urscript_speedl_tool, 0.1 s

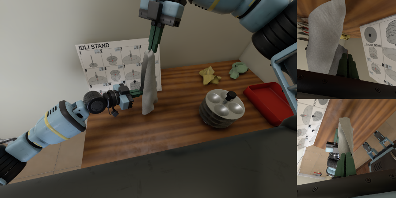R 14 205 356, -20 94 -28, 83 1 -56, 2. L -33 423 354, 81 31 49, -52 -1 86, 2. Base. Camera 563, 0 80 60, 100 0 0

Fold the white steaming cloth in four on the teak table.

speedl(in_tool([0.000, 0.000, 0.000, 0.00, 0.00, 0.00]), a=5) # right
rq_move(255) # right
speedl(in_tool([0.000, 0.000, 0.000, 0.00, 0.00, 0.00]), a=5) # left
rq_move(245) # left
set_base([0.000, 0.000, 0.00])
